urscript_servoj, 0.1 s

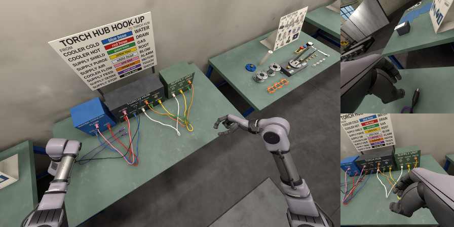R joints 0 42 123 77 -75 28, 421 -242 279, -29 63 -72, 95 27 -15, 23, tips 15 28 125, 22 66 125, 5 66 125, -11 40 66, -27 38 59. L joints -2 37 74 14 -105 146, 260 628 63, 2 7 -100, 90 -43 -2, 23, tips 15 -28 124, 22 -66 125, 5 -66 125, -11 -40 66, -27 -38 59. Torso joints 632. Base. Head 0 64. Camera 222 0 874, 44 0 -90, 0 -100 0
servoj([-0.0008, 0.7348, 2.1383, 1.3415, -1.3017, 0.4833]) # right
rq_move(194) # right
set_thumb([0.015, 0.028, 0.125]) # right
set_index([0.022, 0.066, 0.125]) # right
set_middle([0.005, 0.066, 0.125]) # right
set_ring([-0.011, 0.040, 0.066]) # right
set_little([-0.027, 0.038, 0.059]) # right
servoj([-0.0290, 0.6458, 1.2951, 0.2394, -1.8367, 2.5482]) # left
rq_move(194) # left
set_thumb([0.015, -0.028, 0.124]) # left
set_index([0.022, -0.066, 0.125]) # left
set_middle([0.005, -0.066, 0.125]) # left
set_ring([-0.011, -0.040, 0.066]) # left
set_little([-0.027, -0.038, 0.059]) # left
set_torso([0.632])
set_base([0.000, 0.000, 0.0000])
set_head([0.0003, 1.1159])

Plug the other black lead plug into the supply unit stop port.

servoj([0.0008, 0.7346, 2.1373, 1.3416, -1.3023, 0.4830]) # right
set_index([0.022, 0.065, 0.125]) # right
set_ring([-0.012, 0.040, 0.066]) # right
servoj([0.0259, 0.6221, 1.2122, 0.2220, -1.8235, 2.5590]) # left
rq_move(192) # left
set_thumb([0.015, -0.027, 0.124]) # left
set_index([0.023, -0.066, 0.126]) # left
set_base([0.000, 0.000, -0.0001])
set_head([0.0015, 1.1158])
